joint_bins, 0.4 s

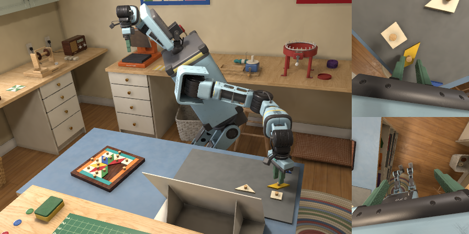R joints 156 38 -81 98 -52 115 -109, 390 -185 449, 0 0 -100, 0 -100 0, 110. L joints -51 20 87 80 -101 89 -66, -207 701 53, 0 0 -100, 25 -97 0, 26. Torso joints 402. Base. Camera 279 1712 971, -6 -87 -48, -99 11 -8

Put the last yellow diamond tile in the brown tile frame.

129 128 128 127 128 128 128 255 130 130 125 123 127 125 125 61 127 128 128 128
